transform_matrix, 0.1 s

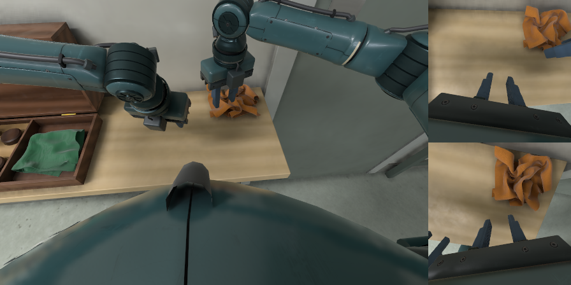R 485 -67 957, 7 3 -100, 40 -92 0, 36. L 420 66 958, 39 -9 -92, -24 -97 -1, 30. Base. Head -5 55. Camera 101 -7 1314, 57 -5 -82, -9 -100 0
right matrix: 0.915 0.397 0.070 0.485 0.396 -0.918 0.030 -0.067 0.076 0.001 -0.997 0.957; gripper: 0.036
left matrix: 0.889 -0.240 0.389 0.420 -0.224 -0.971 -0.087 0.066 0.398 -0.010 -0.917 0.958; gripper: 0.030
base: 0.000 0.000 0.000
head: -0.089 0.960

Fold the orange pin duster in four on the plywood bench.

right matrix: 0.864 0.498 0.075 0.489 0.497 -0.867 0.037 -0.099 0.084 0.005 -0.996 0.953
left matrix: 0.880 -0.349 0.323 0.438 -0.333 -0.937 -0.106 0.050 0.339 -0.014 -0.941 0.954
